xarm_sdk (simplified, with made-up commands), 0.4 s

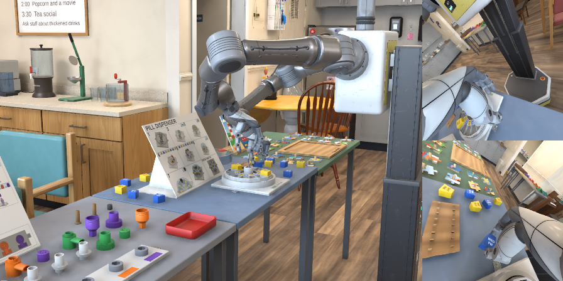R 520 -193 56, 1 0 -100, -63 -78 0, 17, tips 15 26 134, 16 72 136, 7 47 72, -11 44 64. L 406 200 201, 0 0 -100, 66 75 0, 53, tips 13 -16 134, 25 -86 136, 7 -86 136, -11 -86 131. Base. Camera -314 1921 600, 44 -88 -20, -89 -45 0
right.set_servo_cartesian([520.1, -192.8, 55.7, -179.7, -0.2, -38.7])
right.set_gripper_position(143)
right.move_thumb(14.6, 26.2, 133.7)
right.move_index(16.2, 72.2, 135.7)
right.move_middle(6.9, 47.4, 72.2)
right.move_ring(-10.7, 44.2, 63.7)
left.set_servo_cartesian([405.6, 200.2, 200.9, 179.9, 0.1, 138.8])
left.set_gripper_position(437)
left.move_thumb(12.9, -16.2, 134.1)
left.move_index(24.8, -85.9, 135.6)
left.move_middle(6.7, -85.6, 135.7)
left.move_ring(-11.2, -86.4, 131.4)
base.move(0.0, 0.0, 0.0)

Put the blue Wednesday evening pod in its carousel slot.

right.set_servo_cartesian([524.5, -147.4, 119.9, -180.0, 0.3, -77.5])
right.set_gripper_position(22)
right.move_thumb(14.5, 37.9, 131.9)
right.move_index(17.6, 60.5, 132.9)
right.move_middle(6.9, 48.5, 68.3)
right.move_ring(-10.6, 45.2, 60.7)
left.set_servo_cartesian([405.5, 200.5, 201.0, 179.9, 0.1, 138.8])
left.set_gripper_position(439)
left.move_thumb(13.3, -16.5, 134.1)
left.move_index(24.8, -85.6, 135.6)
left.move_middle(6.7, -85.4, 135.6)
left.move_ring(-11.1, -86.5, 131.4)
